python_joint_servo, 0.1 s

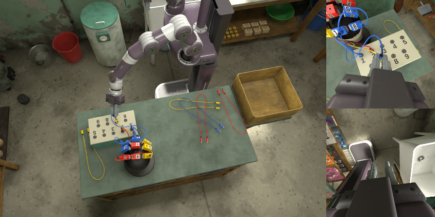R joints 51 1 41 125 0 14 -50, 209 -369 249, 0 0 -100, 0 -100 0, 26. L joints 9 28 66 46 -71 39 104, 541 397 219, 25 64 -73, 84 -52 -17, 11. Torso joints 848. Base. Camera 379 957 1446, -9 -40 -91, -98 21 1
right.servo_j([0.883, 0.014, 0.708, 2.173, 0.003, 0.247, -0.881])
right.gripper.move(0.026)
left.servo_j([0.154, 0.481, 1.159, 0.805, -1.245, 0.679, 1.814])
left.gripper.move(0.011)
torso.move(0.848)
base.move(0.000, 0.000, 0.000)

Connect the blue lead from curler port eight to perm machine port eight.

left.servo_j([0.089, 0.720, 1.115, 0.548, -1.316, 0.795, 2.063])
left.gripper.move(0.000)
